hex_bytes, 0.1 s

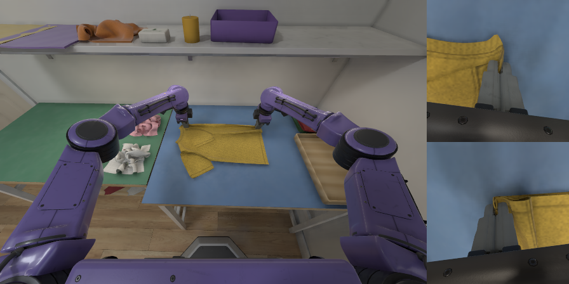R 241 533 559, 0 98 20, -2 20 -98, 4. L -148 532 567, 0 98 19, 1 -19 98, 4. Base. Head 0 50. Camera 557, 0 77 64, 100 0 0

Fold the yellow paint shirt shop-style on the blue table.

7F97F77F87B57F4805F038018067FE82B7FA7FEFFF800800800800800
